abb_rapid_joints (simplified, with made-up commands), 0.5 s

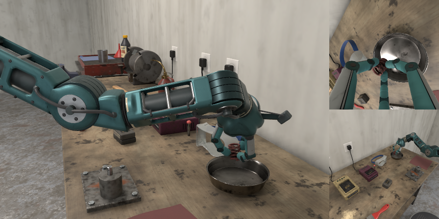R joints 24 54 48 54 -69 129, 707 -120 81, 24 33 -91, -84 -39 -37, 24, tips 0 -23 152, 11 6 148, -22 13 152. Torso joints 685. Camera 323 -667 393, 32 90 -30, 94 -34 -1
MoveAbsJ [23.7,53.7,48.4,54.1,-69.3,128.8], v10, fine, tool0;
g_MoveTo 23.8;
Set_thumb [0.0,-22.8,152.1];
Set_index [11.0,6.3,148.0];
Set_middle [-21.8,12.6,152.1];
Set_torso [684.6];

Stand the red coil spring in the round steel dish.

MoveAbsJ [24.0,53.6,41.8,54.2,-61.7,132.7], v60, fine, tool0;
g_MoveTo 9.0;
Set_thumb [0.0,-15.0,148.2];
Set_index [10.2,6.1,147.2];
Set_middle [-10.8,6.6,147.1];
